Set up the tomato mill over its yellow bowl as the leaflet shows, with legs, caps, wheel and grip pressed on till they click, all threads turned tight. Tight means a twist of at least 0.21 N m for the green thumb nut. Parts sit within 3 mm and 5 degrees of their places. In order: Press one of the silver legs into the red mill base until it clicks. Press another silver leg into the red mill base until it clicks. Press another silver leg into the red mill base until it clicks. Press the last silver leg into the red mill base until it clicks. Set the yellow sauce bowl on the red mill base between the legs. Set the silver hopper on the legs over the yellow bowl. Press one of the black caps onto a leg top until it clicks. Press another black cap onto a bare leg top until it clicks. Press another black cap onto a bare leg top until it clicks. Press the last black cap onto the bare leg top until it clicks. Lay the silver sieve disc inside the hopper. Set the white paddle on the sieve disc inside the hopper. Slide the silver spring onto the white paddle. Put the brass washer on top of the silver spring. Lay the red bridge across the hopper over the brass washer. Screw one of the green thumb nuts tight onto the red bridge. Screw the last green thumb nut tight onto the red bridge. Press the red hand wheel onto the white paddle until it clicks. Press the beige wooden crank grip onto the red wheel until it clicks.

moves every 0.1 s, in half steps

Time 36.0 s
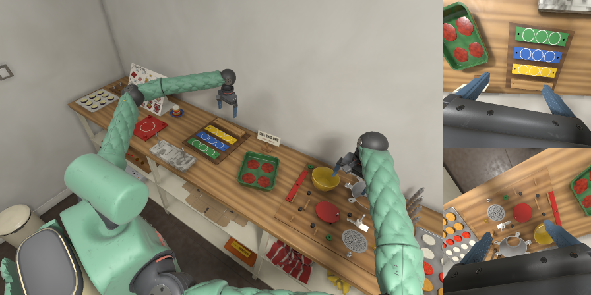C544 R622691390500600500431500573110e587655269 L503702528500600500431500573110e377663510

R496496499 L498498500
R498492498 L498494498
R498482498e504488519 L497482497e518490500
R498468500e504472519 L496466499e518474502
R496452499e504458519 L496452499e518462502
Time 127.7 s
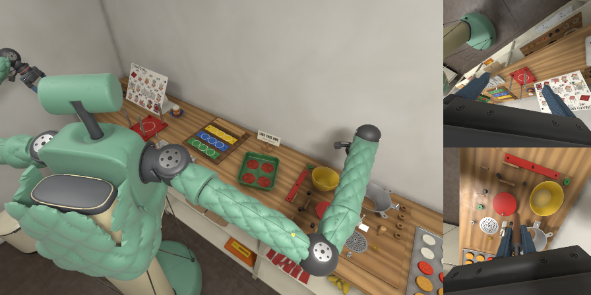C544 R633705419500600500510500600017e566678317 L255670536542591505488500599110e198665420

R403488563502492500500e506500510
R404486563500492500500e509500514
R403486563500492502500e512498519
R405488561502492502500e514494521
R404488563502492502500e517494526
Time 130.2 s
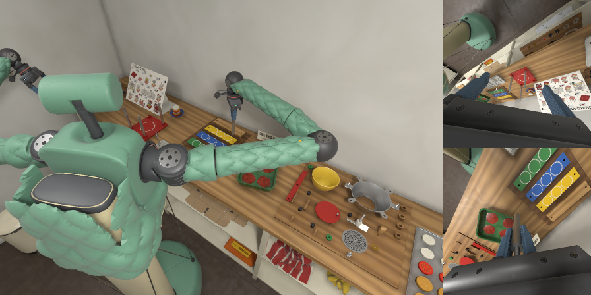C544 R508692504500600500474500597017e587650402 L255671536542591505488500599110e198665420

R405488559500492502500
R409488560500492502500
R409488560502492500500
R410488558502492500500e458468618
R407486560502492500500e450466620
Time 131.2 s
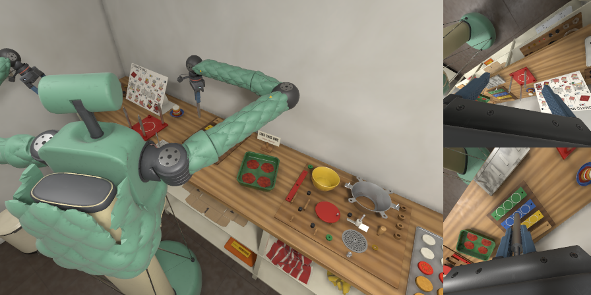C544 R460688536500600500462500592017e563635462 L254671536542590505488500599110e198665419

R407488560502492500500e419482601
R410486558500492500500
R409486560500492500500
R409488560502492500500
R412488559502492500500e409490579
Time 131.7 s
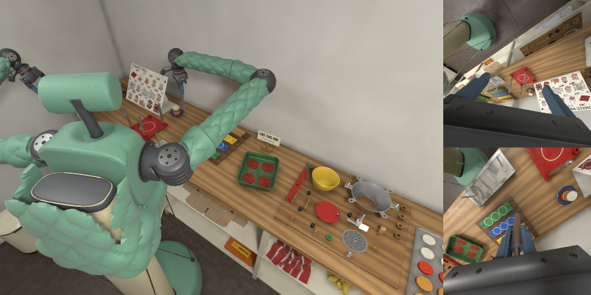C544 R432685555500600500454500589017e543631485 L254671536542590505488500599110e198665419

R410486558502492500500
R410486558502494500500
R410486558502492502500
R410486558502492502500
R409488560502492500500e391496560
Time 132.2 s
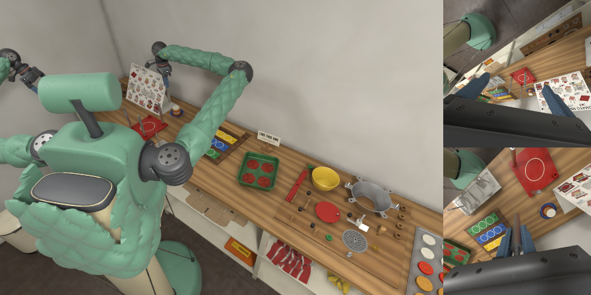C544 R408682571499600500448500586017e519630502 L254671536542590505488500599110e198666419

R409488562502492500500
R409488562502492500500
R410496558500492500500
R412508557500492500500
R421534553502494500500
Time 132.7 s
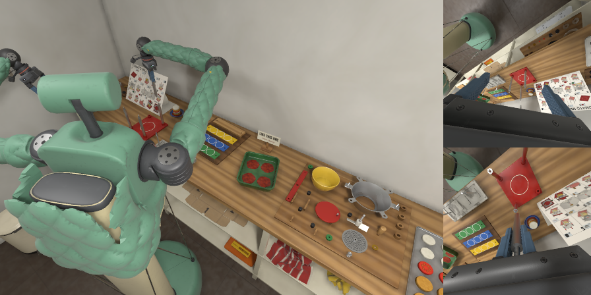C544 R385682586500600499443501582017e491630515 L254671536542590505488500599110e198665419

R430558548502492500500
R442576541502492500500
R447586538502492500500
R450590534502492500500
R450590532502492500500
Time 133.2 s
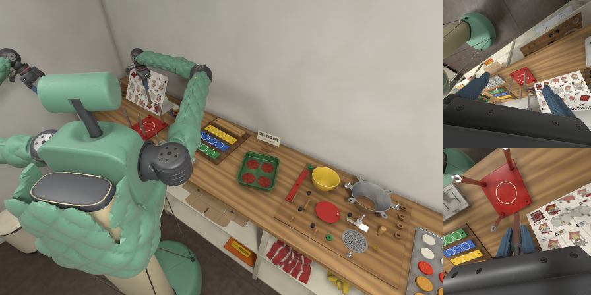C544 R368703598500600499437500578017e470642522 L255671536542591505488500599110e198665419

R452590533502492500500
R454588531502492500500e408560511
R464580523502494500500
R478568516
R492548509
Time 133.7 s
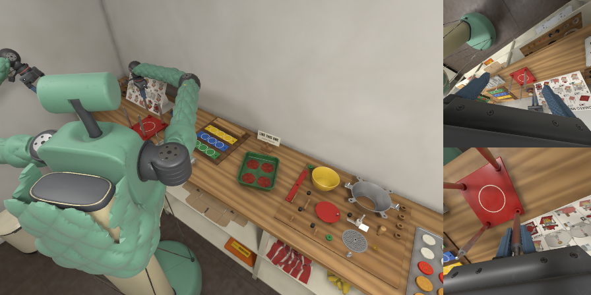C544 R356727606500600500433500574017e454655524 L254671536542590505488500599110e198666419

R500528502
R502510498500498500500
R503502497
R503498497500500500500
hold
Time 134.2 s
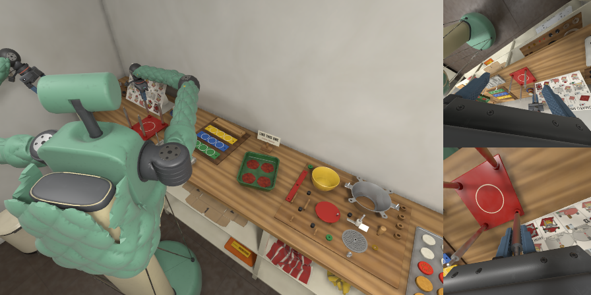C544 R356730606500600500432500573017e453658524 L254671536542590505488500599110e198666419

hold
R503506497
R503516497
R502524498
R502524498
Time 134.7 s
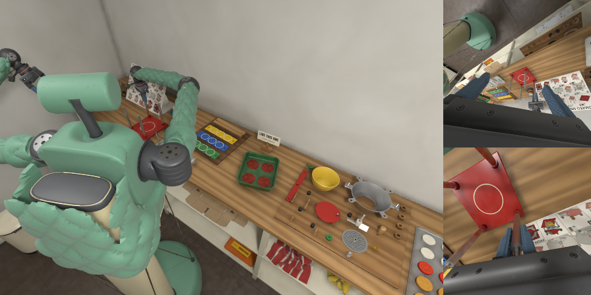C544 R356734606500600500432500574017e453660524 L254671536542590505488500599110e198666419

R502522498
R501518496
R501516496
R501512496
hold
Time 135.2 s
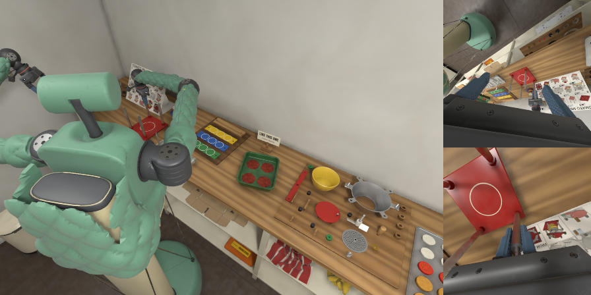C544 R356739606500600500432500574017e452663524 L254671536542590505488500599110e198666419

R501500496
hold
hold
R502506498
R503512497
R501518496
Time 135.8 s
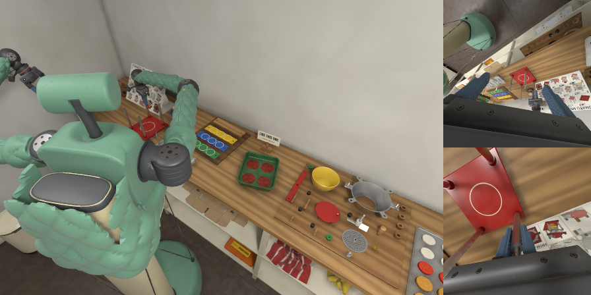C544 R356739606500600500432500574017e452663524 L254671536542590505488500599110e198665419

R501522496
R500522498
hold
hold
hold
R501510496
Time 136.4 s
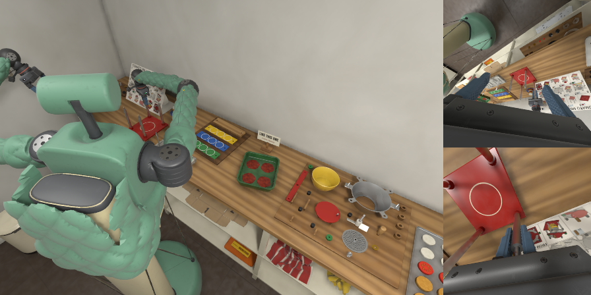C544 R356739606500600500432500574017e451664524 L255671536542590505488500599110e198665420

R501500496500500500519
R501498496
hold
R501492494
hold
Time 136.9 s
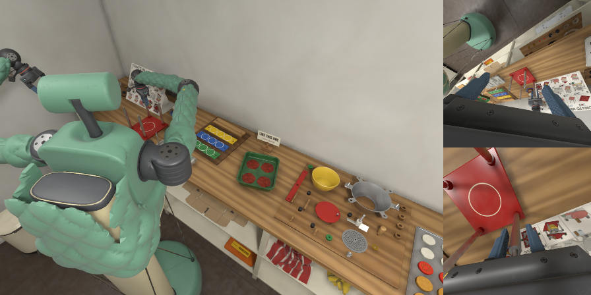C544 R356740607500600500432500574036e452664524 L254671536542590505488500599110e198666419

hold
hold
hold
hold
hold
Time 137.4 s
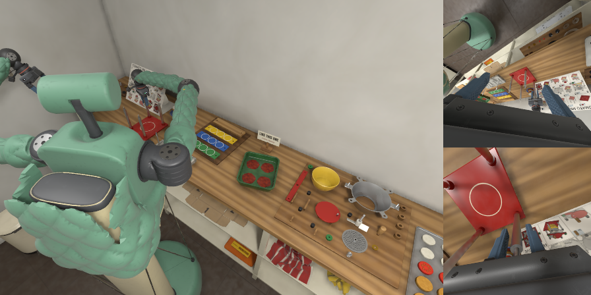C544 R356740607500600500432500574036e452664524 L254671536542590505488500599110e198666419

hold
R505496495
R507496495
R507496495
hold
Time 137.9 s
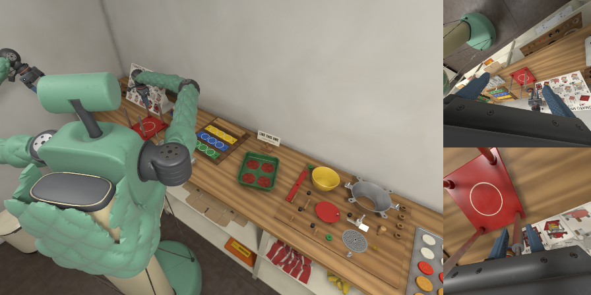C544 R357740606500600500432500574036e453663524 L254671536542590505488500599110e198666419

hold
hold
R501482496
R503464497
R503438497
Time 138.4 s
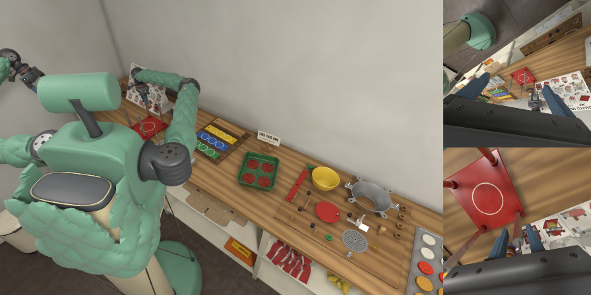C544 R357736606500600500432500574036e453662524 L254671536542590505488500599110e198666419

R503418497
R507398495
R517400489
R547426471502502502500
R578466451500504502500
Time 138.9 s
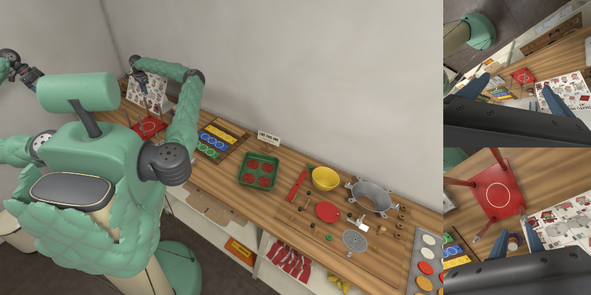C544 R363714602499600501433499574036e461649523 L254671536542590505488500599110e198666419

R598488443499504504500
R603496438499504504500e606494482
R601498438500504502500
R597496437500504502500
R597498437500504502500
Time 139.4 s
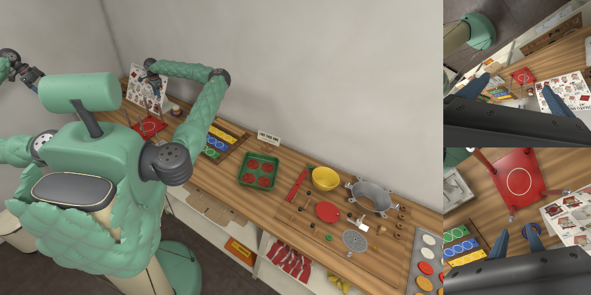C544 R389713587497600501436497577036e493645517 L255671536542590505488500599110e198666419

R597498439500504502500
R601498438498504502500
R601498438497504503500
R601500438499504504500
R599500440500504502500e587506449
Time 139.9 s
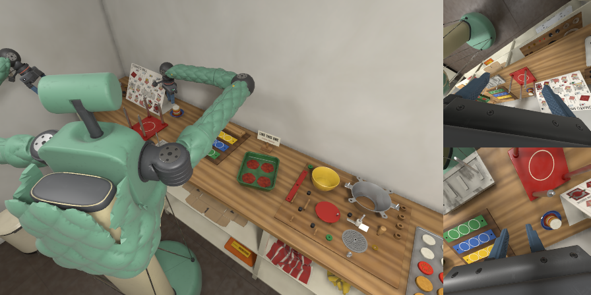C544 R415713571494600501439495579036e522646504 L255671536542590505488500599110e198666419

R599500440500504502500e581502446
R597500441500504502500e580504442
R597502439500504502500e579508437
R595502441500504502500e576510434
R599506441500504502500e574516430
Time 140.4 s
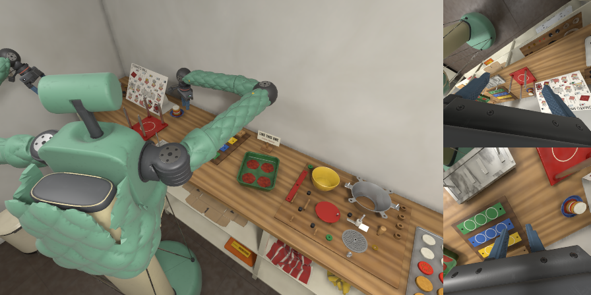C544 R440714556492600502442494581036e546646485 L254671536542590505488500599110e198665419

R599508441499504504500e571516425
R599508440e571514419
R597508439500502502500e565514418
R597508439500504502500e559516417
R595508441500504502500e555516414
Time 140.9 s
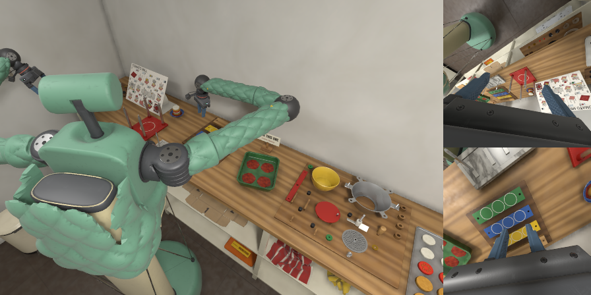C544 R466716540490599502444492583036e567650461 L255671536542590505488500599110e198665419

R599508440500504502500e555516406
R599508441500504502500e549516404
R599508441500504502500e546514399
R597508441500504502500
R599506440500504502500
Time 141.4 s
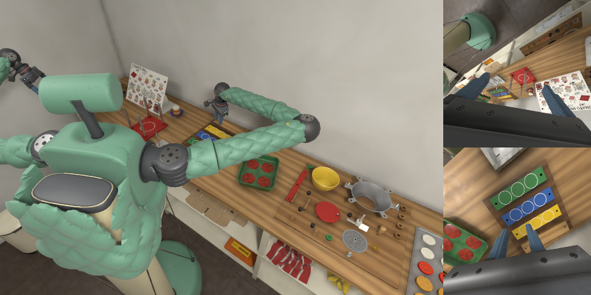C544 R492719525488599503448491585036e581654431 L255671536542590505488500599110e198666419

R595508441500504502500
R597508441500504502500
R599510440500504502500
R599510440500504502500
R599510440500504502500
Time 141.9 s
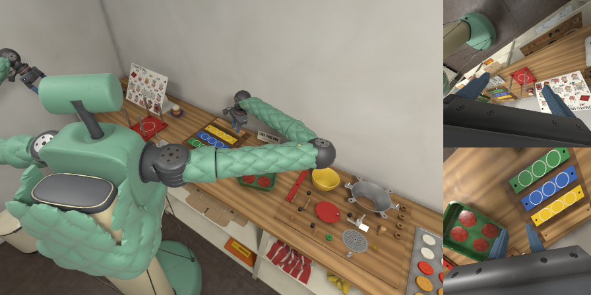C544 R517722509486599504451490587036e587659401 L255671536542590505488500599110e198666419

R597508441500504502500
R597508441500504502500
R599510440500504502500
R597508441500504502500
R599508440500504502500
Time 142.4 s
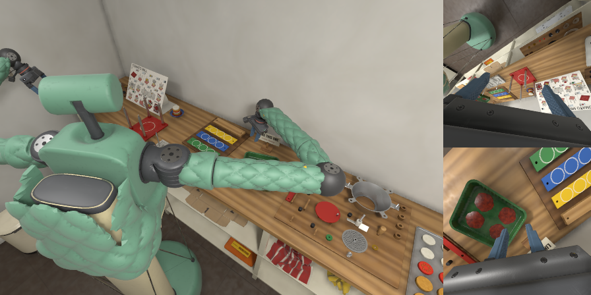C544 R543724494483599504455489588036e587662373 L255671536542590505488500599110e198665420

R597510439502504502500
R597510441502504502500e485512425 Le502498509
R594508443500504502500e484516433
R594510443500504502500
R597514441500504502500
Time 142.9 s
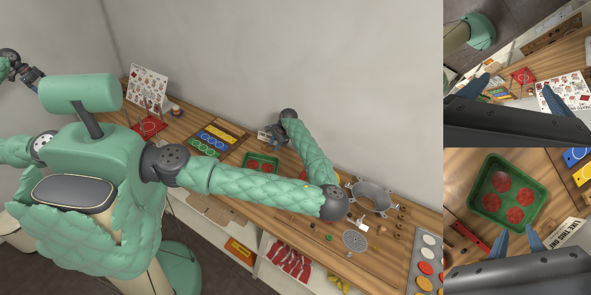C544 R568728479481598505458487590036e583665351 L255670536542590505488500599110e198665420

R597516439500504502500
R595514441500504502500e485506456
R594516443500504502500e486508460
R594520443e487510466
R595520441500504502500e488508471
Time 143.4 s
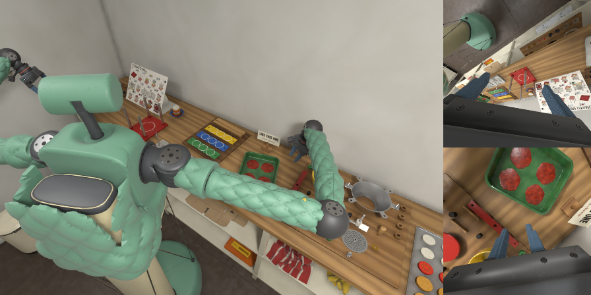C544 R593733463479598506461486591036e578667338 L255670536542590505488500599110e198665420

R594520443502504502500
R595520441502504502500
R594518443500504500500
R595518441500504500500e496504491
R594518443500504500500e500508500
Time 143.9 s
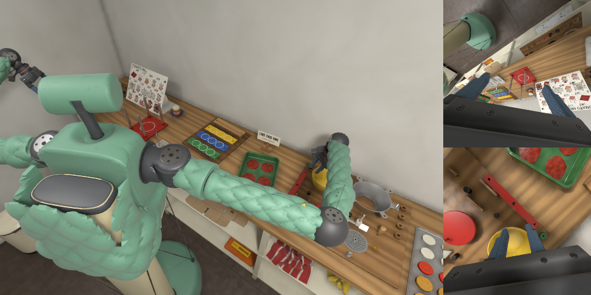C544 R619739448477597507465485592036e576667333 L255671536542591505488500599110e198665420

R592518442500504502500e501508504
R590518444500504502500 Le501496506
R578516449500504500500e503498507
R562514458500502500500
R543504472500502500500
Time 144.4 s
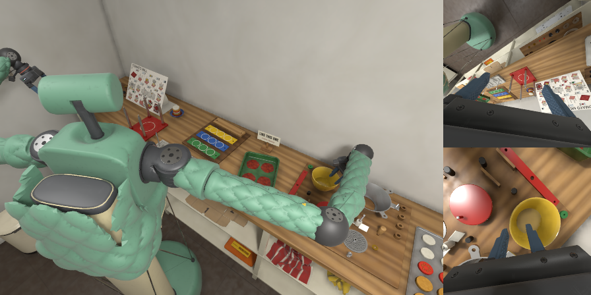C544 R640744435475596508468484593036e576668334 L255670536542591505488500599110e198664420

R524504483
R510498492
hold
hold
hold
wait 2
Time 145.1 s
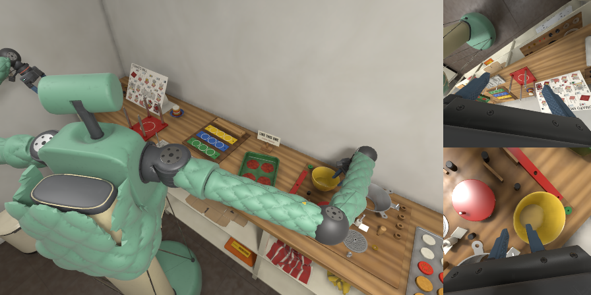C544 R642744434475597508469484594036e576668334 L255670536542591505488500599110e198664420

R496496501
hold
R496496501
hold
hold
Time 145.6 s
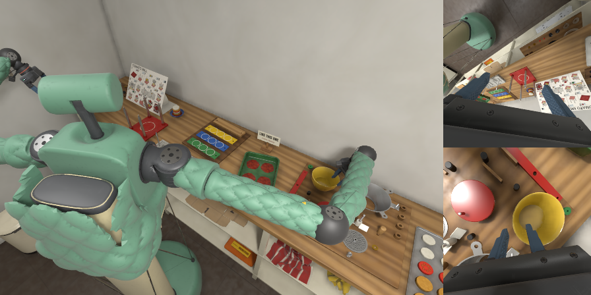C544 R642744435475597508469484594036e576667335 L255670536542591505488500599110e198664420

R498508498
R498522498
R496534499
R496542501e504506511
R498544500
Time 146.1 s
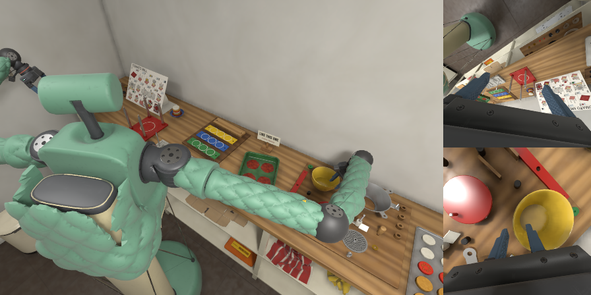C544 R641753435475597508468484594036e577668336 L255670536542591505488500599110e198664420

R498540498
R498530498
R498518498
R498506498
hold
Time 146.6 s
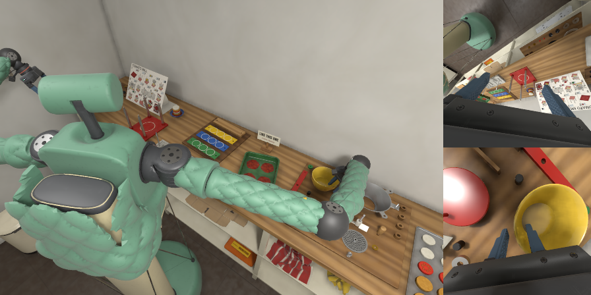C544 R642759435475597508469484594036e578668338 L255670536542591505488500599110e198664420

hold
R498496500500500500464
R498496500
hold
hold
hold
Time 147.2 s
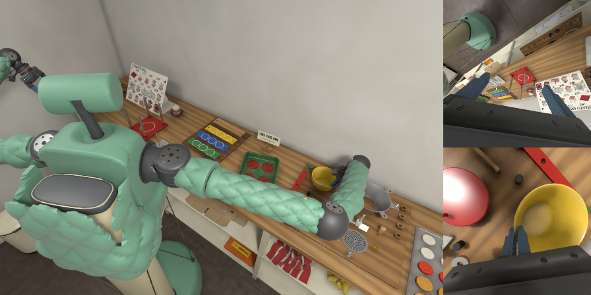C544 R642759435475597508469484594005e578668338 L255670536542591505488500599110e198664420

hold
hold
hold
R498478498
R498458498
R496436499e495504487
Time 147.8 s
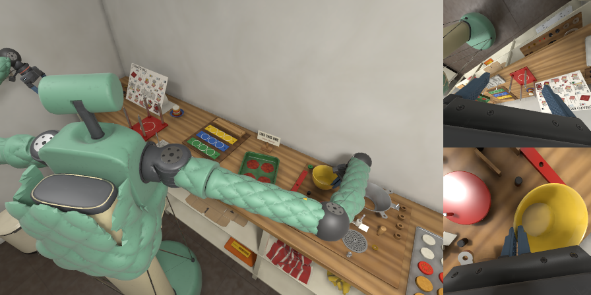C544 R642754435476597507468485594005e578667337 L255670536542591505488500599110e198664420

R496424499e495502487
R498428500e496504491
R498446500e497502495
R498470500
hold
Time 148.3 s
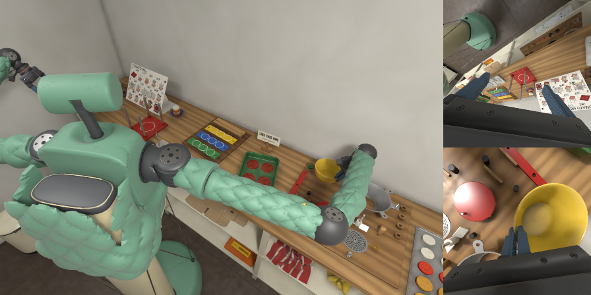C544 R641742435476597507468485594005e576668334 L255670536542591505488500599110e198664420

hold
R498494498
hold
hold
R496492499504500501500
hold
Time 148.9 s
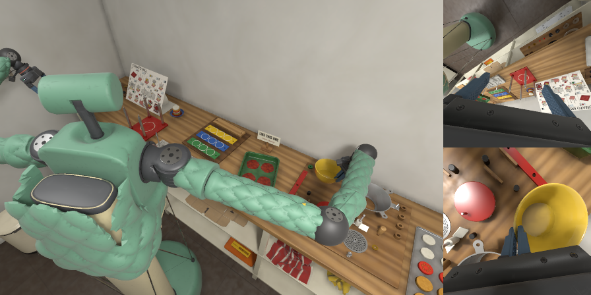C544 R641742435475597508469484594005e576668334 L255670536542591505488500599110e198664420

R498494498
hold
hold
hold
R483492504
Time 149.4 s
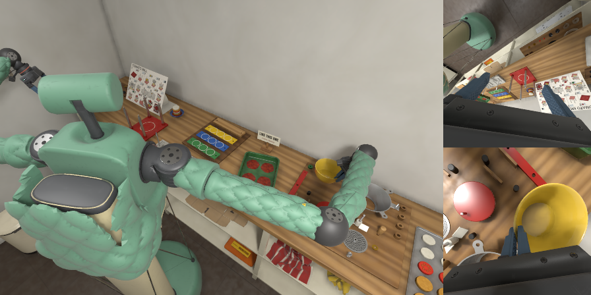C544 R641742435475597508469484594005e576668334 L255670536542591505488500599110e198664420

R467488511
R446484521
R430482530
R412480540e499500496
R400478546e497502493
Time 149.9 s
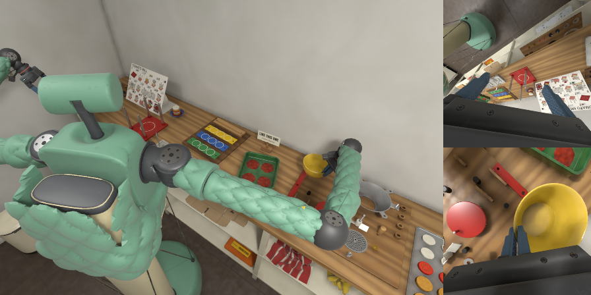C544 R624739443476597508469484594005e575667331 L255670536542591505488500599110e198664420

R396478545502498502500e500504500
R399476544e500502500
R399478544e503502507
R398480546e506498511
R398478546e508496518
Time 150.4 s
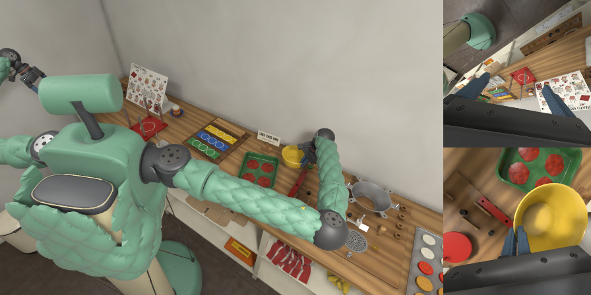C544 R597734455475597508468484593005e575667330 L255670536542591505488500599110e198665420

R398478546502498500500e510496521
R398476546e512496529
R396480545e514500532
R398480546e516496540
R398480546e517496543
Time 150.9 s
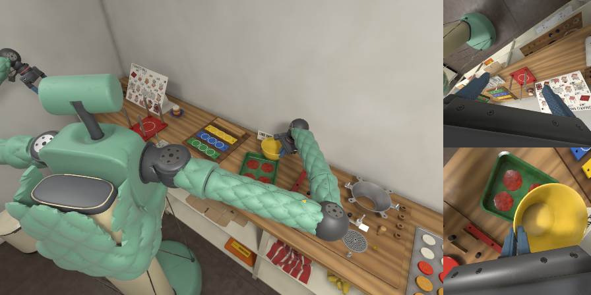C544 R570730468476597508467484593005e577667337 L255670536542591505488500599110e198665420

R398478546e519492553
R399480544502498502500e520494560
R400478544e519496561
R398478546e521492572
R398480546e520488578
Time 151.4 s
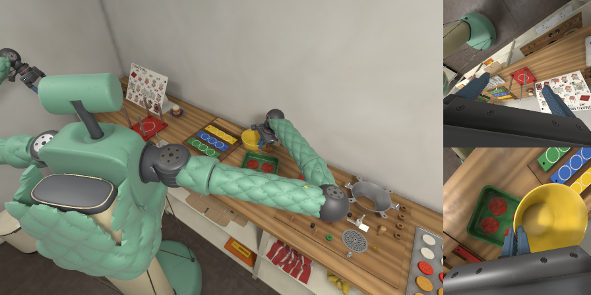C544 R546725479475597508466484593005e583665351 L255670536542591505488500599110e198665420

R399482542e519490582
R398478546502498500500e517488590
R398480546
R400480544
R399480544
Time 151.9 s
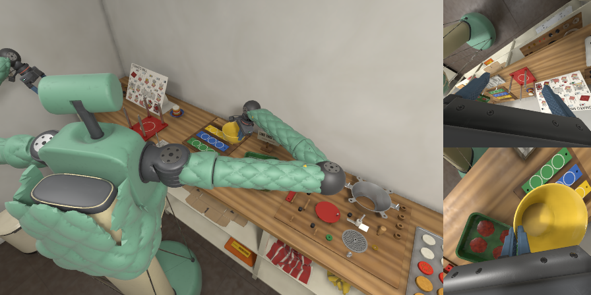C544 R519722492476597507466485593005e587662374 L255671536542591505488500599110e198665420

R400480544
R398480546e501482621 Le499498506
R400480544502498502500e494480622
R403478542e488478620
R401480542e481478625
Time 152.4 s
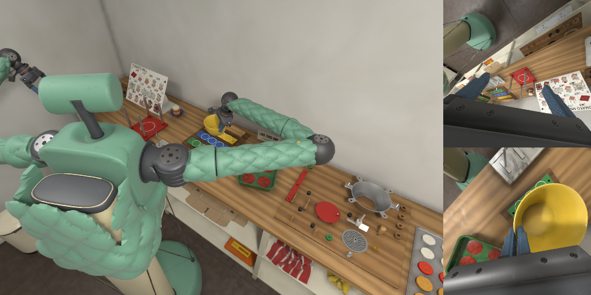C544 R489717505475597507465485592005e587657404 L255671536542591505488500599110e198665419

R403480542
R403480542
R403480542
R402480544e457480624
R400480544502498500500e448474626
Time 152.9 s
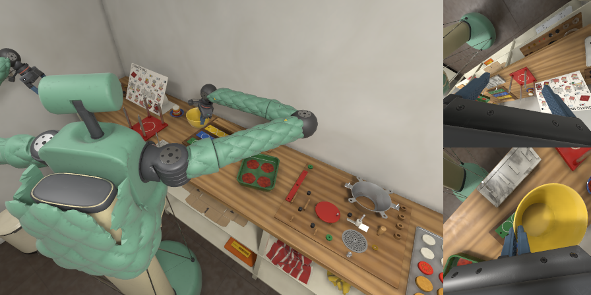C544 R462712518475597507465485592005e579652436 L254671536542591505488500599110e198665419

R400480544e440478624
R400480544e438486618
R400480544e433484612
R403480542e430486606
R403480542502498502500e423484602
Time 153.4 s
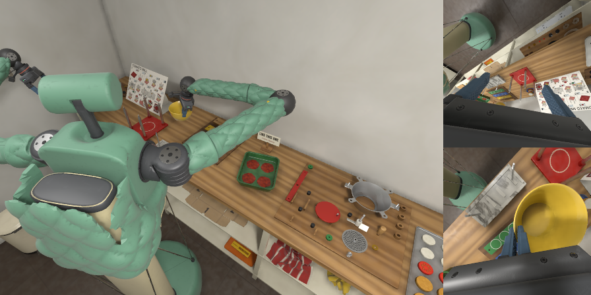C544 R438709529476597506464485592005e563646466 L254671536542590505488500599110e198665419

R403478542e420486597
R400480544e416490594
R402478544e414490588
R403480542e413490581
R403478542e405488578
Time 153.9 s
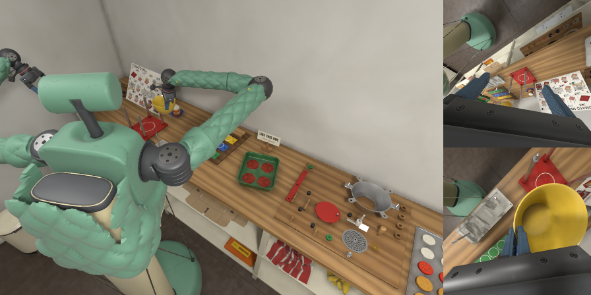C544 R408704543475597506463485592005e541642489 L254671536542590505488500599110e198665419

R403480542e407492572
R400482546503498503500e397496572
R400486546
R405494543
R410516540502500500500
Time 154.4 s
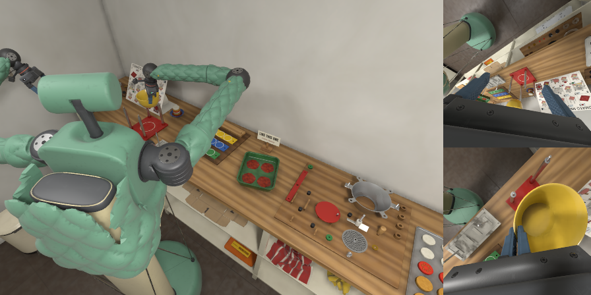C544 R381703555475597506463485591005e516640506 L254671536542590505488500599110e198665419

R421542536
R436570529e419544542
R450590522e436554533
R466598515e449564526
R477606509502498500500e457570521
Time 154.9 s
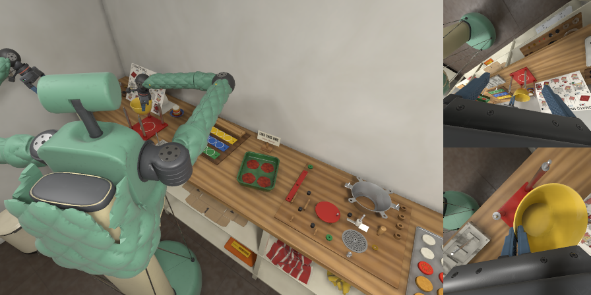C544 R367721562475597506463485591005e499650515 L254671536542590505488500599110e198665419

R489606506e466566515
R496606501e473564513
R500592498e478562508
R503574497e482550506 Le502490509
R503550495e483540504
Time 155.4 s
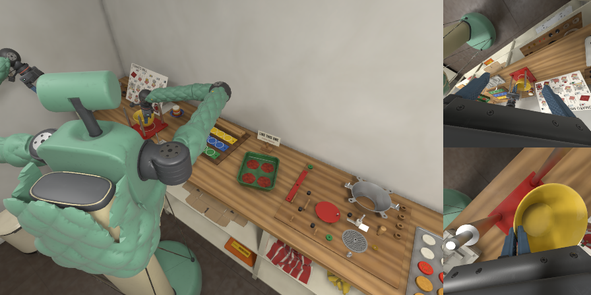C544 R365749563475597506462485591005e494664517 L255671536542590505488500599110e198664419

R502528498e487528503
R502506500e487516503
Re491510502
hold
hold
